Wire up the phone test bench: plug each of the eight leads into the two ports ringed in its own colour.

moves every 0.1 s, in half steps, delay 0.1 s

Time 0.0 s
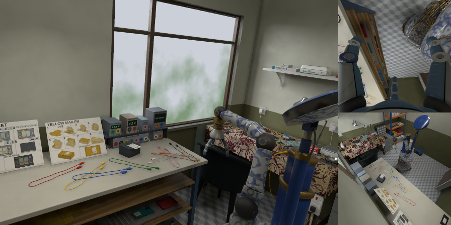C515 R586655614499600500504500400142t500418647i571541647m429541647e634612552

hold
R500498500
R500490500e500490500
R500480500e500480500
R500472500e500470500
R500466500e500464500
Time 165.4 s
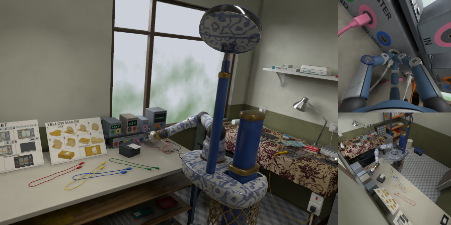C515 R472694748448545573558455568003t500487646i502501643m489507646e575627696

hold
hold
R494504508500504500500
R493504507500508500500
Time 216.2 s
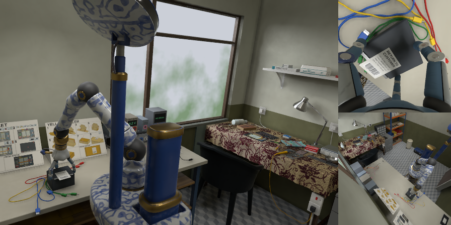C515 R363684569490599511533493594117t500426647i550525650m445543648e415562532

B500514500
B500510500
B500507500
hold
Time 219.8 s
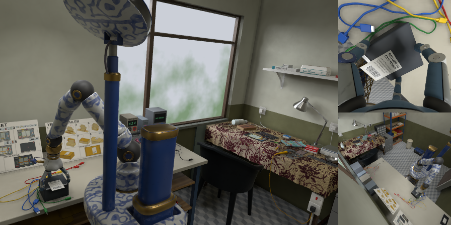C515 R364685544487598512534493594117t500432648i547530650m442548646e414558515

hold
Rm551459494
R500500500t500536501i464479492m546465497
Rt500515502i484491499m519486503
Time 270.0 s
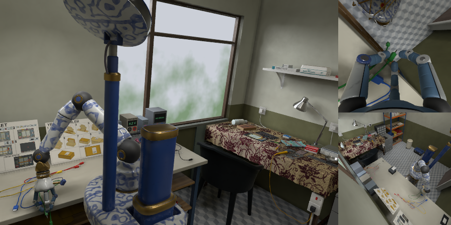C515 R371702511518595474454485413024t500480646i517510647m482510646e402577549

R497504494514502508500
R497506494516502510500
R497508494514502508500
R500508494511500506500
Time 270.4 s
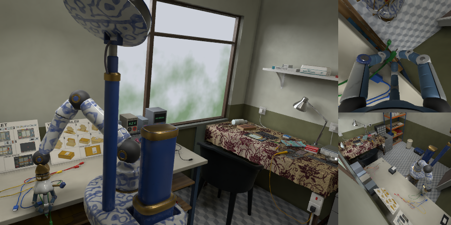C515 R370703510512598482453489412024t500480646i517510647m482510646e402574542

R501510496507500504500
R501512499
R501512499501500501500
R501512499501500501500
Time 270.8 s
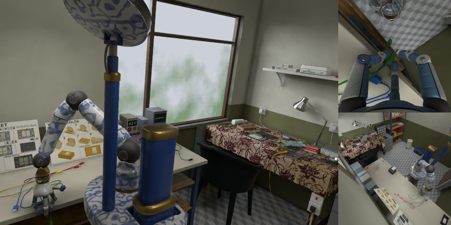C515 R370705509508599487453492412024t500480646i517510647m483510646e400573537

R501510499503500500500
R501506501
Rm496499501
Rm495498502
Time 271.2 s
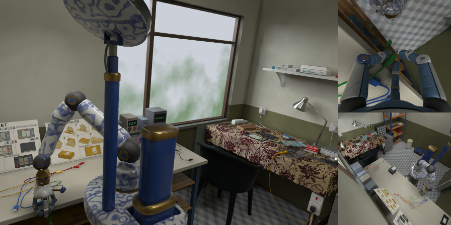C515 R371707509507599489454493412023t500480646i517510647m486511646e400574535

Rm494498502
hold
Rm494497501
Rt500504500i496498500m501496500
hold
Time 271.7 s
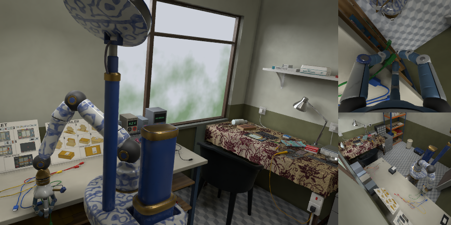C515 R371707509507599489454493412023t500480646i517510647m485511647e400574535

Rt500502500i499499500m500498500
Rt500503499i495497498m504495498
Rt500505498i492496496m506494497
hold
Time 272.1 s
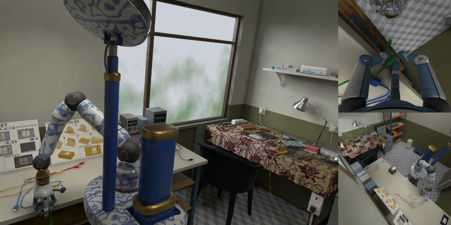C515 R370707509508599489453493412016t500483646i514508647m488509646e399574535

R500500500t500503499i498499499m502497499
Ri501500501
hold
hold
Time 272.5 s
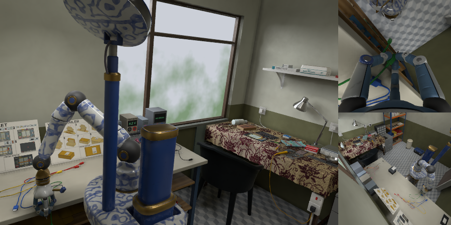C515 R370707509508599488453493412010t500485646i510506645m490507645e399574535

hold
hold
Rt500502499i501500500m501497499
hold
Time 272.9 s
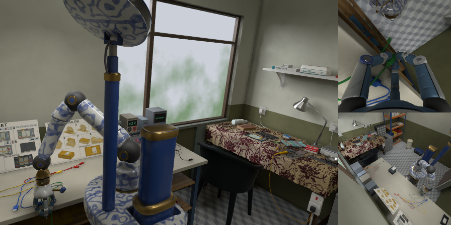C515 R370707509508599488453493412010t500485646i510506645m490508646e399574535

hold
R500488500497500500500t500503499i499499500m503496498
R500478500494500497500t500507497i494497498m507493496
R501474499493500496500t500509496i492496496m509492494
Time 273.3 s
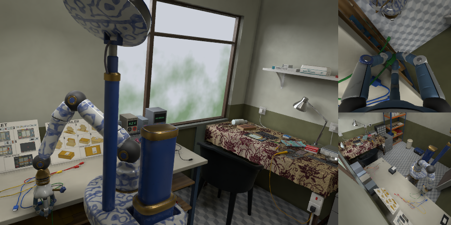C515 R370706509508599488453493412011t500485646i511506645m490507646e400574536

R500472500493500496500
R496470504490500493500t500509496m510492494
R493468507484500490500
R490468513479500487500t500510495i494496496m510491493
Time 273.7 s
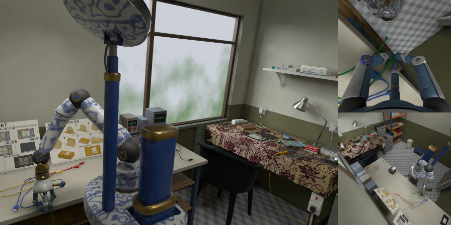C515 R371701509511598484453490412008t500486646i508504644m491507645e403572541

R489466514477500486500t500511494i492495495m511490492
R490472513480500489500t500513494i490494495m513488491
R492480508486500492500t500513493i490494494m514488490
R496490504t500511495i492496496m511489492
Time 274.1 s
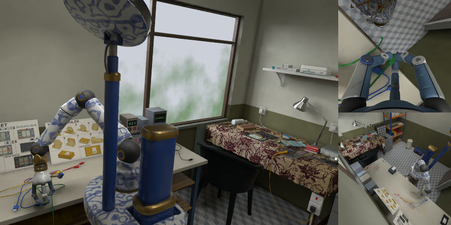C515 R369694511520593470452482414007t500486645i508504644m491507645e406575553

Rt499509496i495497497m508490494
hold
hold
hold
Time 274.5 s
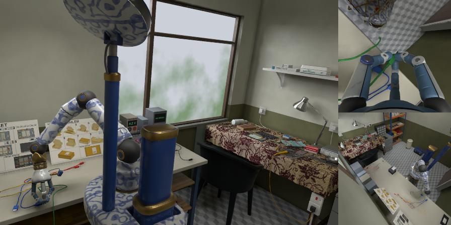C515 R368692512522591466451480415007t500486646i508504645m491507645e406576555

hold
hold
Rt499510495i496498498
Re499498493
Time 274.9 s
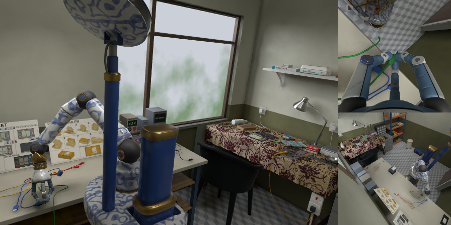C515 R368692512522591466451480415007t500486646i508504645m491507645e406576555

Re494486472
Re490478448
Re489476435
R500500500e490480434
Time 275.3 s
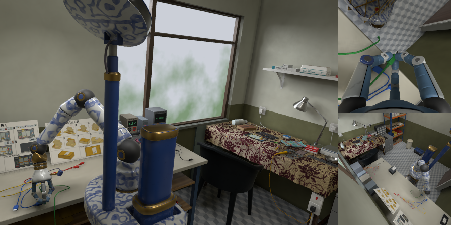C515 R368692512522591466451480415007t500486646i508504645m491507645e405574549

Re489484435
Rt499510495i497498498m509489493e490488434
Re490492434
R500500500e490498434
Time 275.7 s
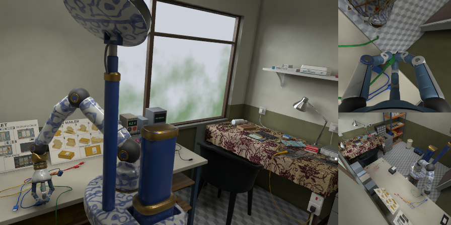C515 R368692512522591466451480415007t500486646i508504645m491507645e403570535

R500494506500504500500e496496451
R501482510497508497500e506492483
R504468518494514497500t499511494i498499499e516484510
R507452527490522496500e525476525
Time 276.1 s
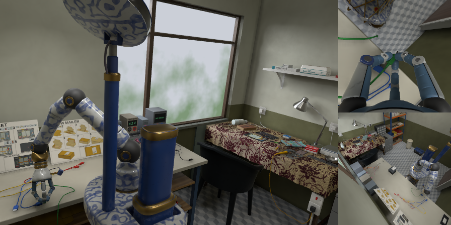C515 R368691513522591464449479417007t500486646i508504645m491507645e402569525

R510440533487528493500e534470531
R511434537486532494500t499511494i497498498m510488492e538470532
R511434537486532494500t499513493i495497497m511487491e541470530
R513430538483534494500t499514493i493496496m513485490e541472527
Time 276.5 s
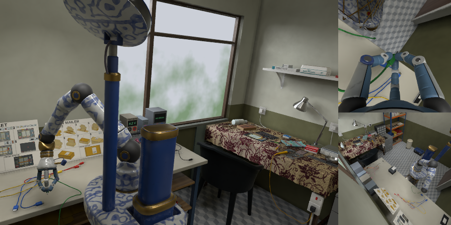C515 R370679519517587453433475430007t500486645i508504645m491507645e409563531

R513430538482532496500t499514492i492496496m513485489
R511432540483532497500t499514492
R513432538484532499500t499514493i493496496
R511432537483532500500
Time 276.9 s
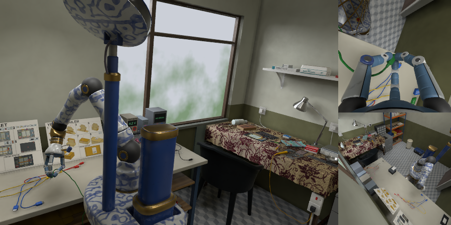C515 R372665526507581441419470449007t500486645i508504645m491506645e419556536

R511432537483534500500
R511434537484534501500
R513434535486534503500t499514492i494496497
R513434535486534503500t499515492
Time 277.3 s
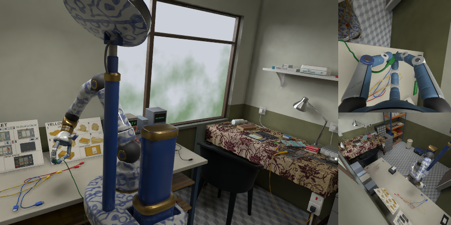C515 R374651534491573433410466475007t500486646i508504645m491506645e429551539

R511438534489532503500t499515492
R511440534489534503500t499514493
R513442533490534504500t499514493i495497497m513485489
R513440533493534504500t499514492
